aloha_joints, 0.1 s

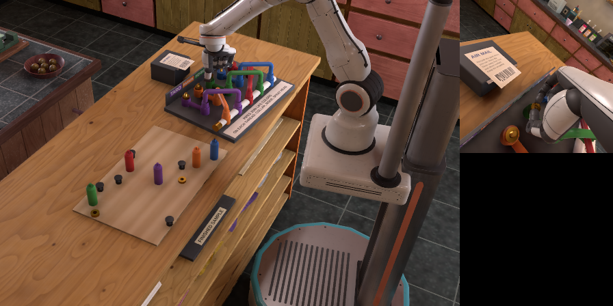R joints 19 30 106 -68 49 102, 593 -304 59, 6 1 -100, 0 -100 -1, 7, tips 25 46 155, 26 84 156, 9 64 89, -15 61 79, -31 59 72. Torso joints 575. Base. Camera 160 1437 1234, 15 -74 -65, -97 -23 5
[0.333, 0.532, 1.849, -1.190, 0.851, 1.775, 0.05, 0.025, 0.046, 0.155, 0.026, 0.084, 0.156, 0.009, 0.064, 0.089, -0.015, 0.061, 0.079, -0.031, 0.059, 0.072, 0.575, 0.000, 0.000, 0.000]

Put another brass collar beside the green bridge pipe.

[0.334, 0.545, 1.849, -1.201, 0.841, 1.796, 0.00, 0.026, 0.060, 0.148, 0.028, 0.071, 0.150, 0.009, 0.064, 0.089, -0.015, 0.061, 0.079, -0.030, 0.059, 0.072, 0.575, 0.000, 0.000, 0.000]
